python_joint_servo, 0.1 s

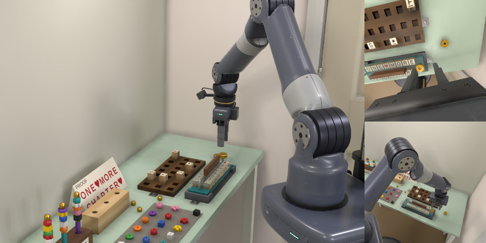R joints 90 48 83 0 49 131, 60 -485 103, 0 0 -100, -66 -75 0, 42. Torso joints 532. Base. Camera 940 1095 836, -40 -85 -35, -91 42 2
arm.servo_j([1.570, 0.844, 1.449, -0.002, 0.849, 2.292])
arm.gripper.move(0.042)
torso.move(0.532)
base.move(0.000, 0.000, 0.000)

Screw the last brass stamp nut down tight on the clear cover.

arm.servo_j([1.580, 0.875, 1.398, 0.003, 0.869, 1.886])
